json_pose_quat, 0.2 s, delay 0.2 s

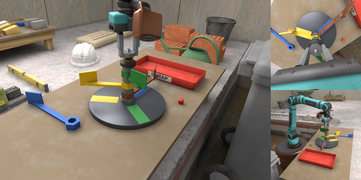R 750 -153 402, 0 0 -100, -39 -92 0, 40. Base. Camera 346 300 618, 55 -67 -50, -76 -65 3
{"arm": {"position": [0.750, -0.153, 0.402], "rotation": [0.000, -0.979, 0.202, -0.001], "gripper": 0.040}, "base": [0.000, 0.000, 0.000]}

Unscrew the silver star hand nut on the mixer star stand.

{"arm": {"position": [0.750, -0.152, 0.402], "rotation": [0.001, -0.979, 0.202, -0.001], "gripper": 0.060}}
